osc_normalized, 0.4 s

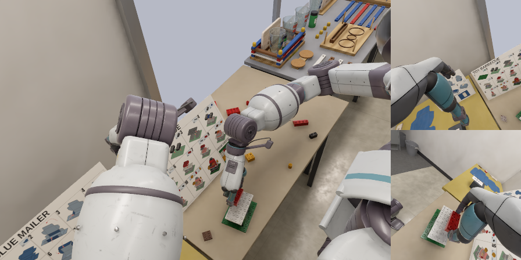R 422 100 125, -1 -2 -100, -20 98 -1, 37, tips 21 18 153, 21 96 154, 9 55 79. L 521 329 506, 0 0 -100, -100 0 0, 119, tips 22 14 152, 30 -130 154, 6 -130 154. Base. Camera 110 517 1052, 50 -46 -74, -76 -64 -12

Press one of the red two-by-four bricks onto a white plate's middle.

[-0.005, 0.035, -0.165, -0.001, 0.007, 0.017, 0.64, 0.000, 0.000, 0.000, 0.000, 0.000, 0.000, 0.000, 0.000, 0.000, 0.000, 0.000, 0.000, 0.000, 0.000, 0.000, -1.00, 0.000, 0.000, 0.000, 0.000, 0.000, 0.000, 0.000, 0.000, 0.000, 0.000, 0.000, 0.000]
